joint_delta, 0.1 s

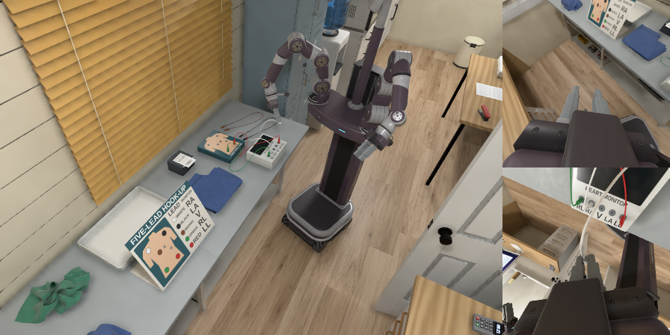R joints 41 11 37 111 39 49 -32, 307 -263 1053, 9 56 -82, -66 -58 -47, 10. L joints 40 -3 10 123 66 40 -122, 429 326 1255, 70 -18 -69, -45 -86 -24, 28. Torso joints 817. Base. Camera 1555 780 2253, -50 -50 -70, -73 68 4

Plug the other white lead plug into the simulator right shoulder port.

R444468486467547502422491 L500500500500499501500500 B500500500
